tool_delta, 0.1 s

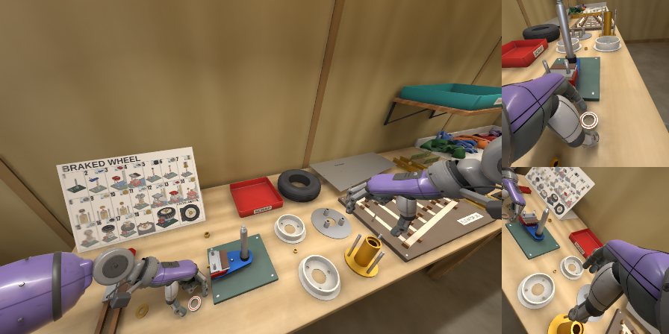R 276 304 256, 1 100 1, -68 0 73, 74, tips 15 2 124, 24 91 125, 6 91 125, -10 40 66. L -150 538 180, 30 89 -34, -75 0 -66, 28, tips 16 -16 124, 15 -76 125, 7 -44 74, -10 -40 66. Base. Head 1 33. Camera 1373, 0 54 84, 100 0 0

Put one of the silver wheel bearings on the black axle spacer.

R500500500500500500501t500500500m500500500r500500500 L498501505500500500499t499498500i500501500m500500500r500500499 B500500500 E501499
